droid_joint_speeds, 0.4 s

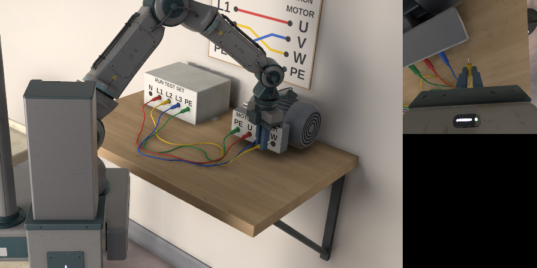R joints 54 38 -21 94 17 50 -18, 264 -510 73, 2 -1 -100, -89 -45 -1, 11. Torso joints 509. Base. Camera -1280 -162 863, 89 -10 -44, -8 -100 5

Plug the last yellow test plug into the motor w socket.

[0.10, 0.15, 0.18, -0.20, -0.09, 0.01, -0.49, 1.00, 0.000, 0.000, 0.000, 0.000]
